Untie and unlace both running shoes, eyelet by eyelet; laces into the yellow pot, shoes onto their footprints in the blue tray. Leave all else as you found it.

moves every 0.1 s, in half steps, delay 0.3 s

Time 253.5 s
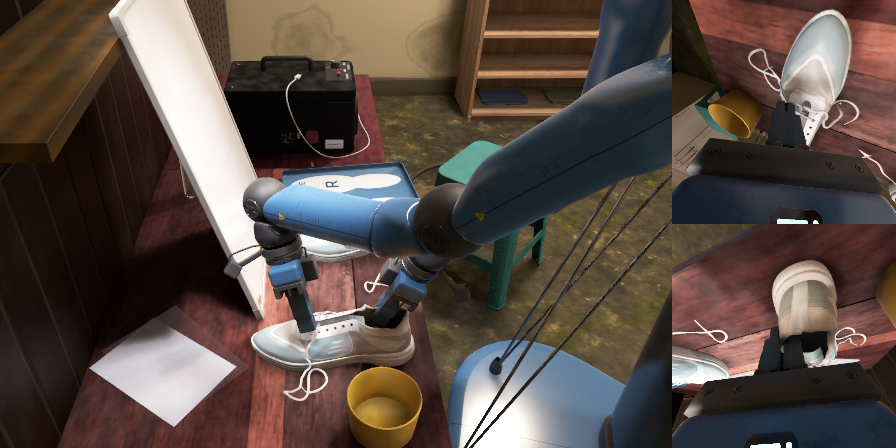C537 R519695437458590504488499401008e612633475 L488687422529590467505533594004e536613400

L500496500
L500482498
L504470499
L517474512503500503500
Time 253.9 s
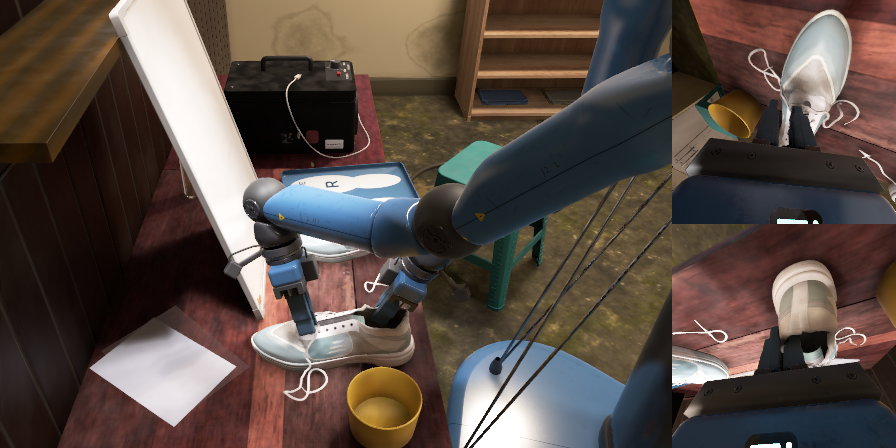C537 R519695437458590504488499401008e612633475 L488687422529590467505533594019e536613400

L530484530504502507500
L541496541503502503500
L545506546
L536508538
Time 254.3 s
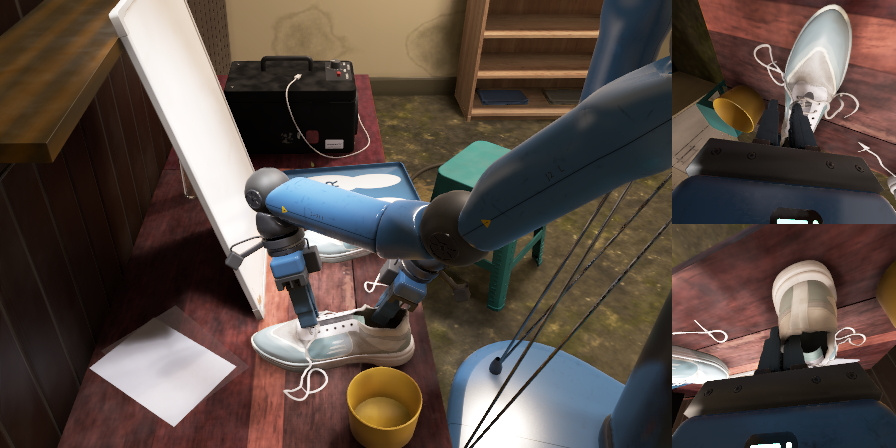C537 R519695437458591504488499401008e612633475 L492682425526591469505531595019e542617399

L527506526500498498500
L514502515
L503500503
hold
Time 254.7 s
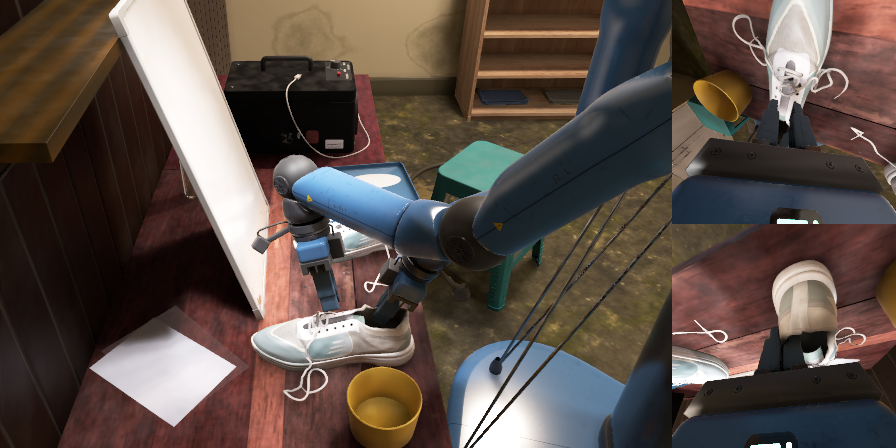C537 R519695437458591504488499401008e612633475 L500683434526591469505531595019e546618401

hold
L498520500498500499491
L494538500497500495500
L484532500497500497500
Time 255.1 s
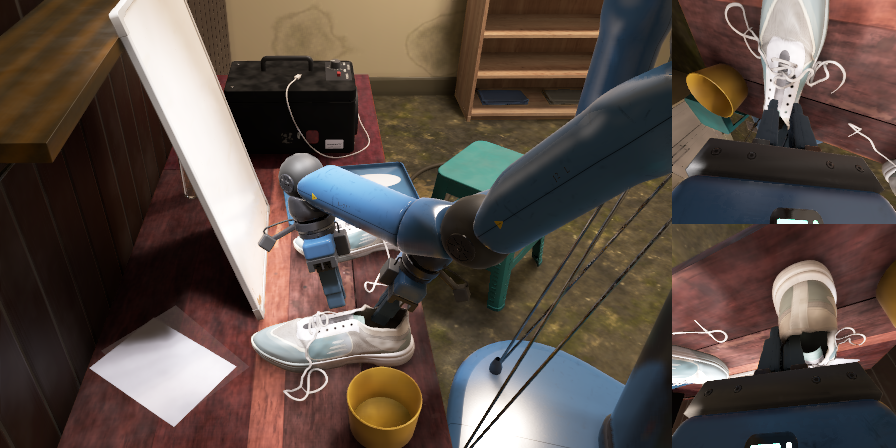C537 R519695437458591504488499401008e612633475 L500683434526591469505531595019e546618401

L475518498
L471512499500500500500
L471508499
L480506501
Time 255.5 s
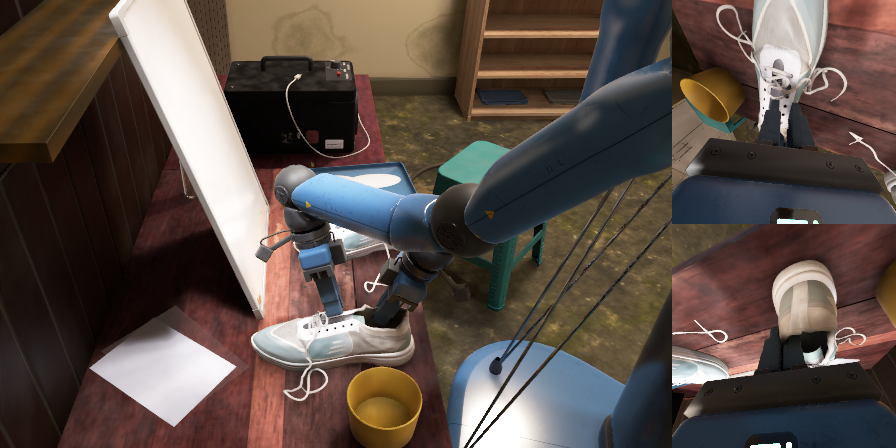C537 R519695437458591504488499401008e612633475 L497690434528590467505533594010e540613405

L492506500
hold
hold
L500500500500500500490
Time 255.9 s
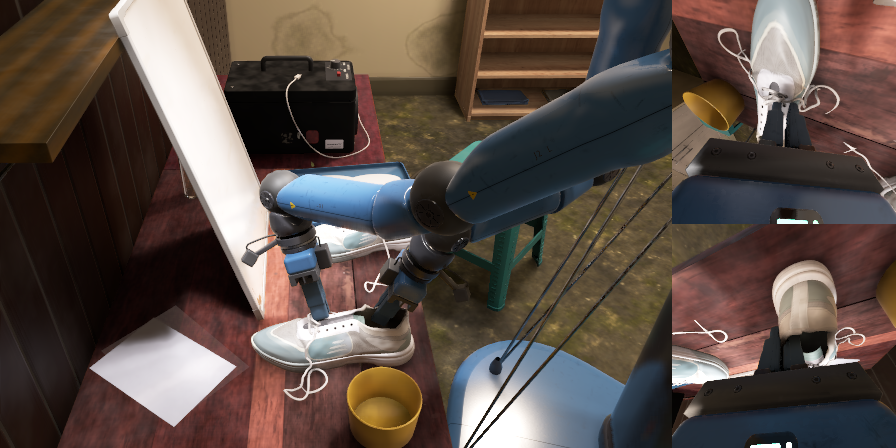C537 R519695437458590504488499401008e612633475 L493691434529590467505533594010e535608408

hold
hold
hold
hold
hold
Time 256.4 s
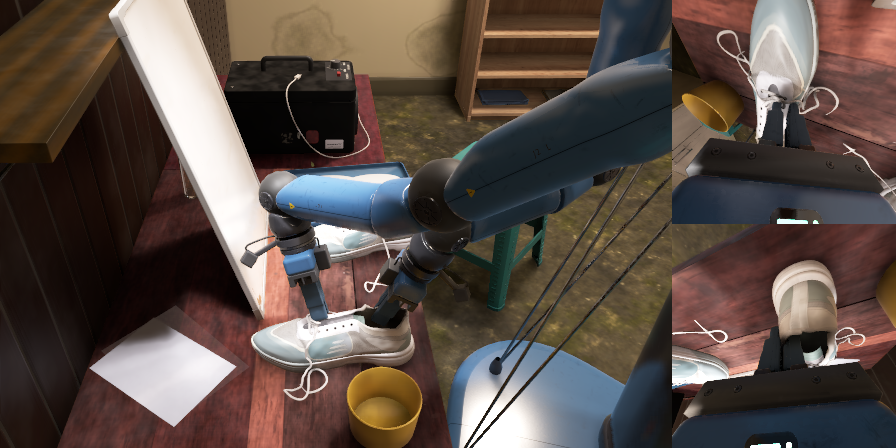C537 R519695437458590504488499401008e612633475 L493691434528590467505533594001e535608408

L500498498
L499484490
L497466480502500501500
L491454465508498506500
L487448456513498509500
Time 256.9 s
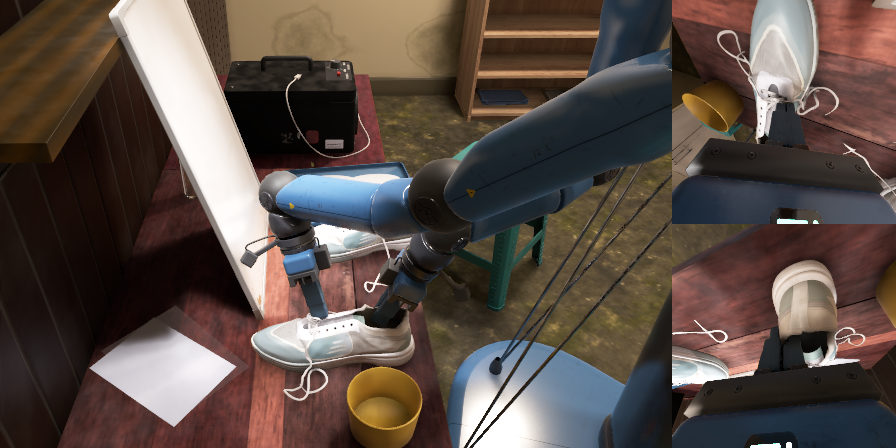C537 R519695437458591504488499401008e612633475 L493691433529590467505533594000e536610406

L487456458517500516500
L491468465518500520500
L490486461513498511500
L487504456507498496500
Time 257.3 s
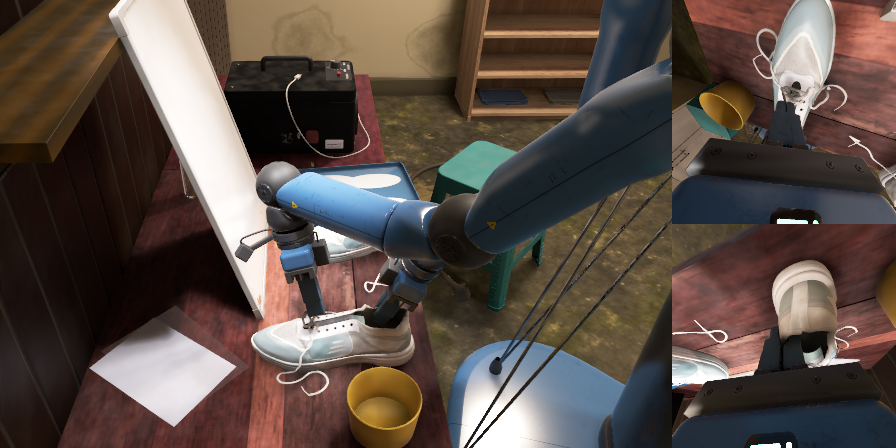C537 R519695437458591504488499401008e612633475 L491680426523594474503526597000e545620395

L486524462500498485500
L491538473497496480500
L495540481499498486500
L496534484503498495500
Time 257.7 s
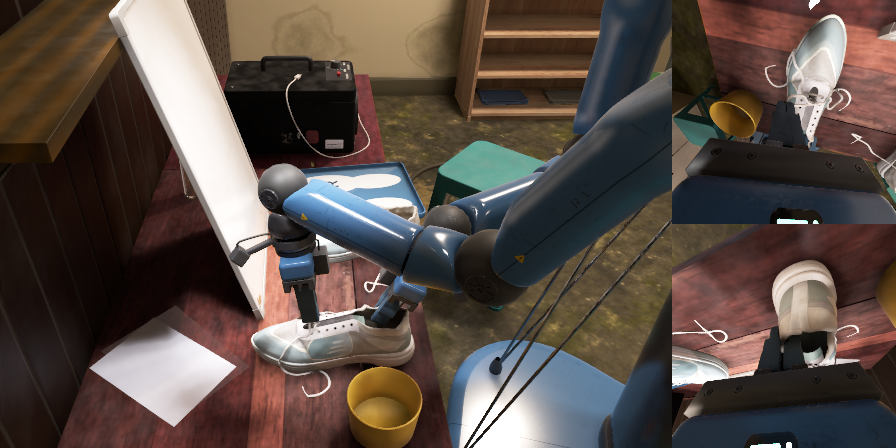C537 R519695437458591504488499401008e612633475 L489679417519597483501517598000e546623389

L498520490
hold
hold
hold
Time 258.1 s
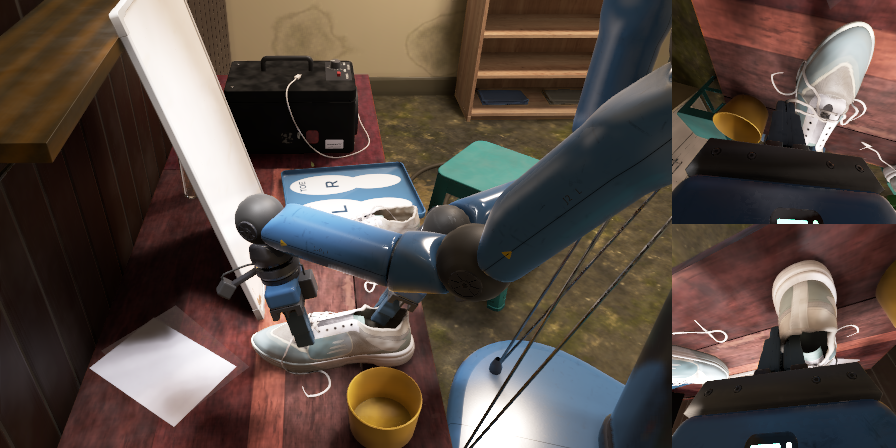C537 R519695437458591504488499401008e612633475 L487687412528595484500517599000e543621388

L500502500500500500519
hold
hold
hold
hold
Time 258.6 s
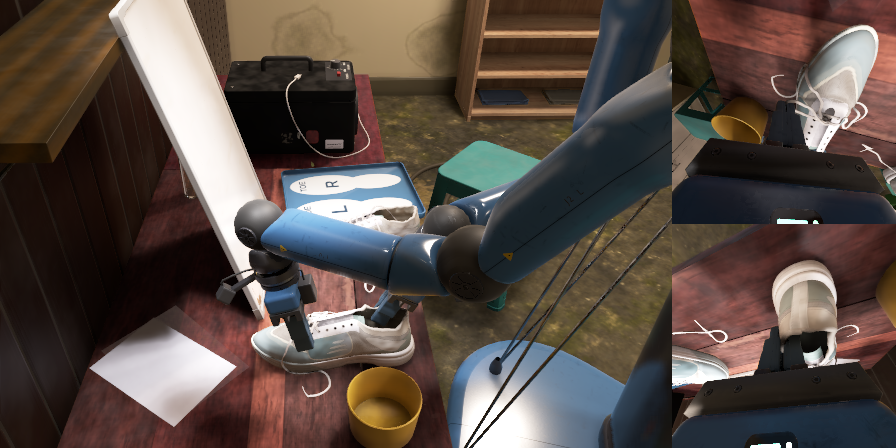C537 R519695437458591504488499401008e612633475 L487687412528595484500517599000e543621388

hold
L500488500
L501466498
L501454498504500509500
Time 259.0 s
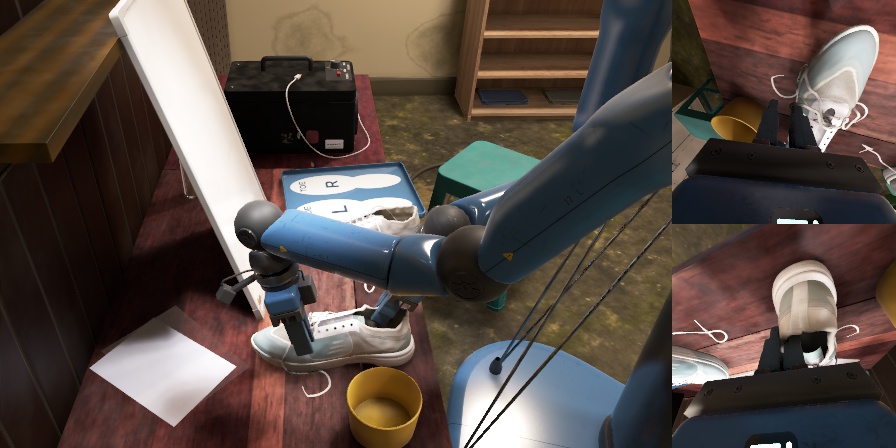C537 R519695437458591504488499401008e612633475 L487687412528595484500517599019e543621388

L503456497509502520500
L515470517507502521500
L532494554496504509500
L542514576487504499500
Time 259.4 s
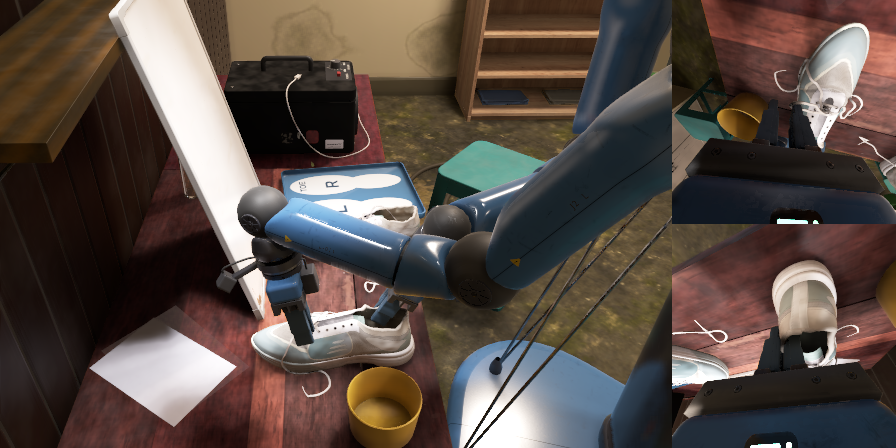C537 R519695437458591504488499401008e612633475 L488679412520597487499513599019e548624386

L543520582484504494500
L539518571483502492500
L529512550485502491500
L518508531492502494500
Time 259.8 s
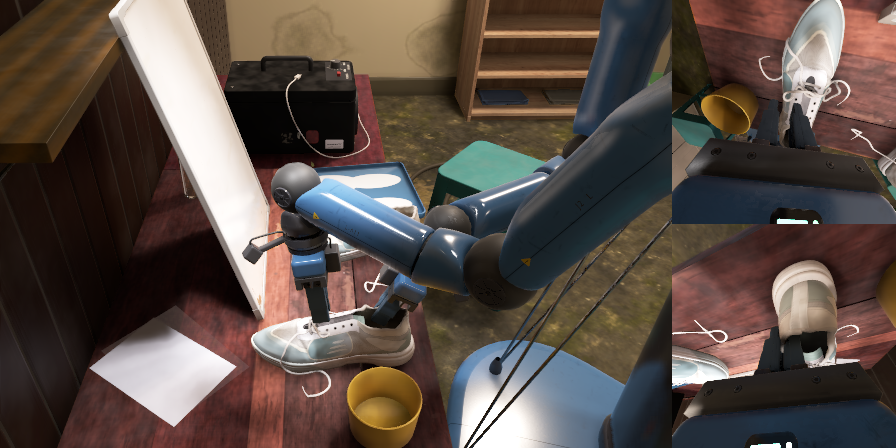C537 R519695437458591504488499401008e612633475 L496680426517596480502520598019e551624392

L507504513497500497500
L500500502
hold
hold
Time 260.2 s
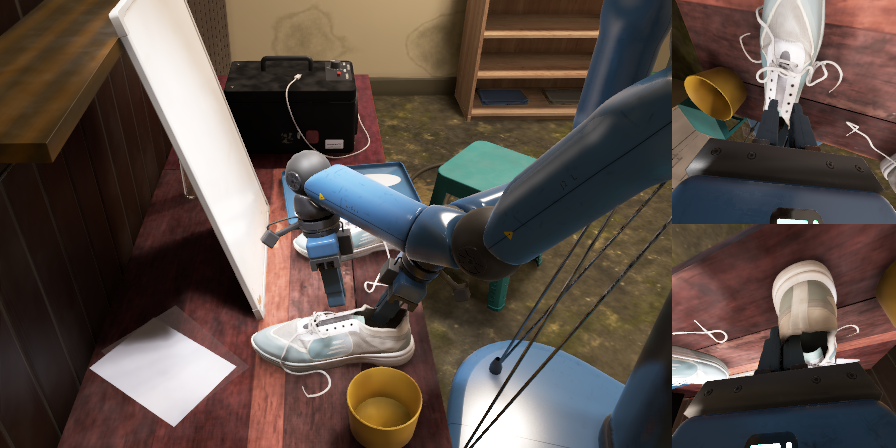C537 R519695437458591504488499401008e612633475 L501682434522594472504528596019e549621399

L498516500497500497491
L498530500494500491500
L494534500491498490500
L487530499492498492500
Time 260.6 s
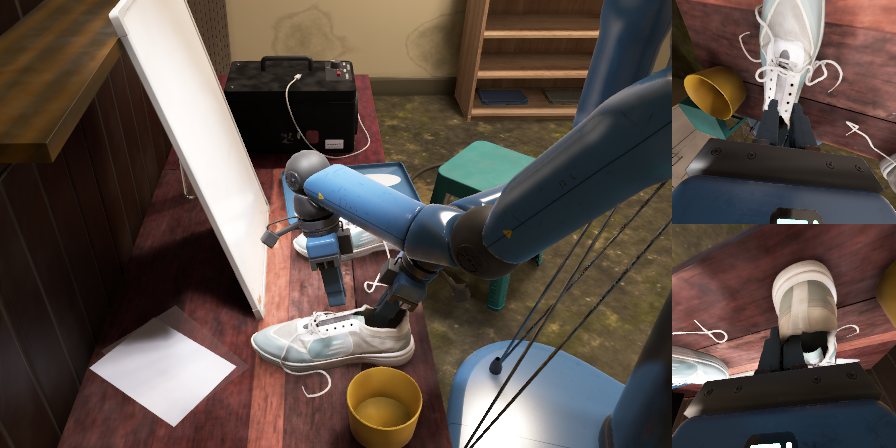C537 R519695437458591504488499401008e612633475 L500683434523593471504528596019e548620400

L481520499
L475510500
L473506501
L475506500
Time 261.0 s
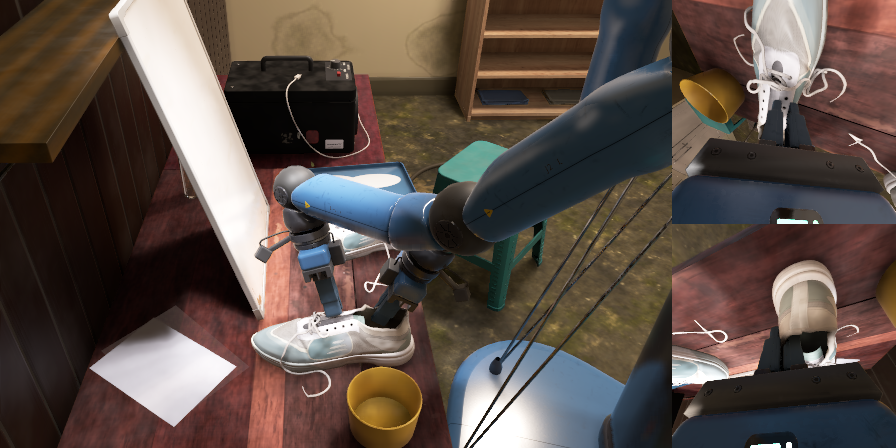C537 R519695437458591504488499401008e612633475 L498690434529590467505533594010e540613405

L485506500
L496504499
L498502500
hold
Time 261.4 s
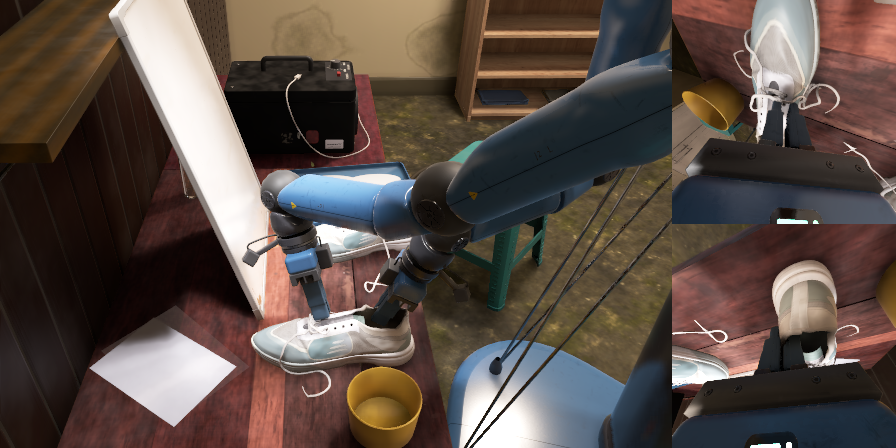C537 R519695437458590504488499401008e612633475 L493691434529590467505533594010e535609408

hold
L500502500500500500495
L500502500500500500495
L500500500500500500495
hold
L500502500
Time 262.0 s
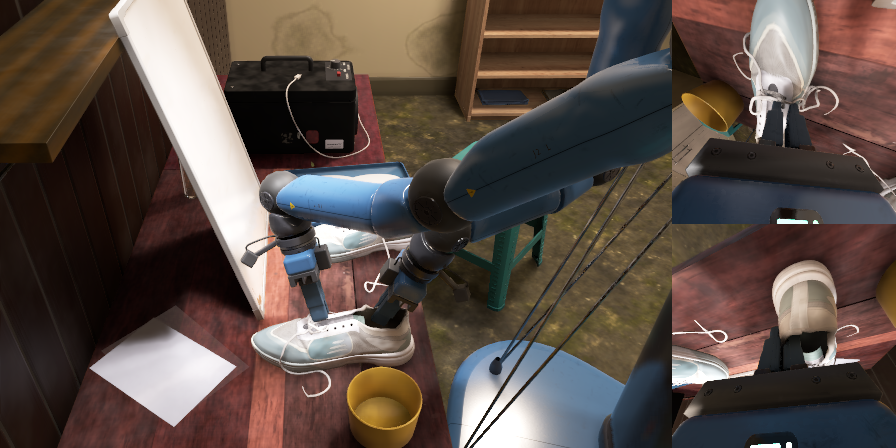C537 R519695437458590504488499401008e612633475 L493691434528590467505533594010e535608408

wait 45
L500500500
L501486498
L503472495
L502468493
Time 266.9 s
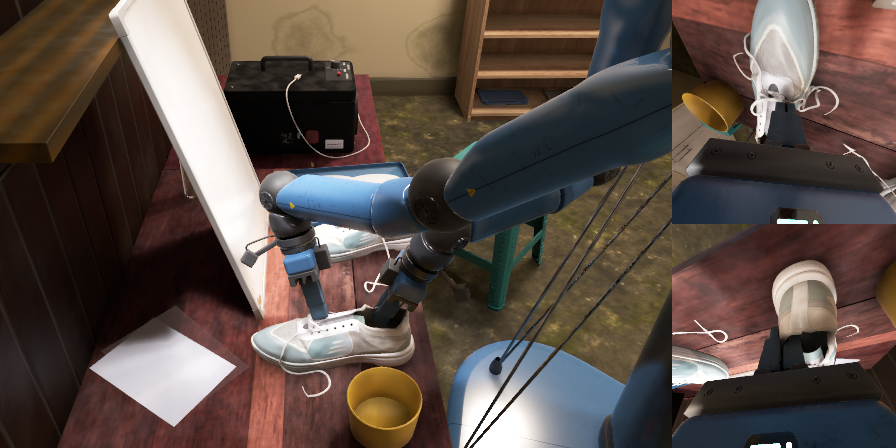C537 R519695437458590504488499401008e612633475 L493691434528590467505533594002e535608408

L503472495
L501482498
hold
hold
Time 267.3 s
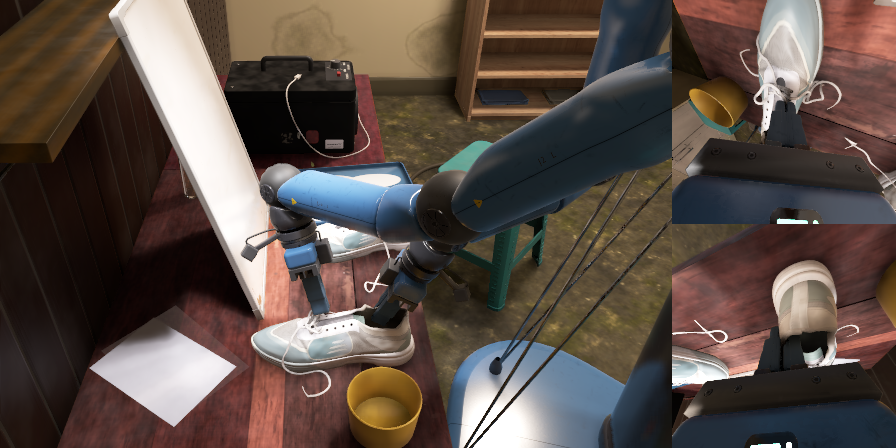C537 R519695437458591504488499401008e612633475 L494686433528590467505533594002e538613405

hold
L495486487502500501500
L490472476508500506500
L492472475514502515500
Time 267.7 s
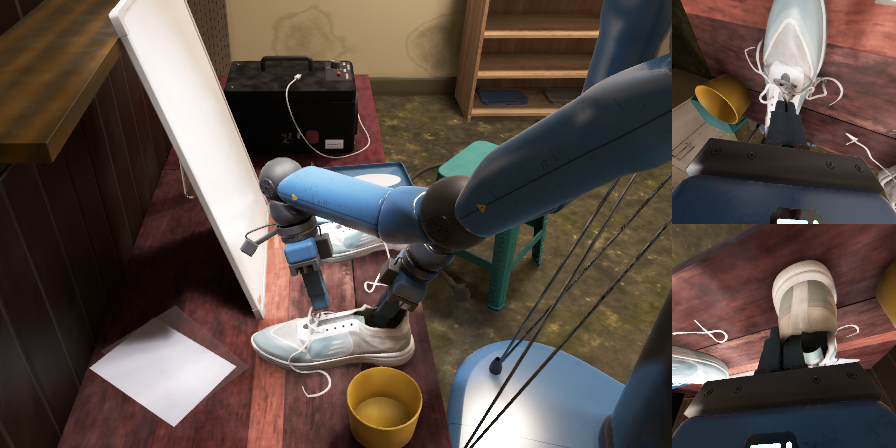C537 R519695437458591504488499401008e612633475 L494684433528590467505533594002e539613404

L492474477518502522500
L488464470519502526500
L484452461519502528500
L479442450518502529500
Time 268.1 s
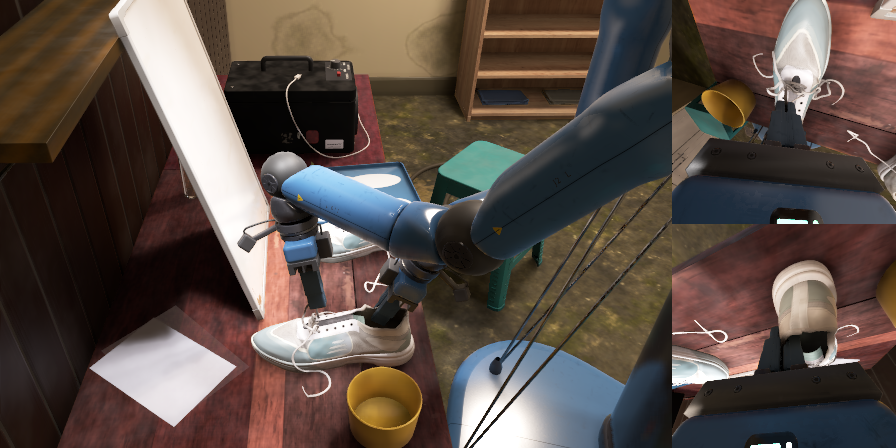C537 R519695437458591504488499401008e612633475 L492678427518595476503524597002e547621396

L477442442515502525500
L476474436507500511500
L476518436500496492500
L481548449494496477500
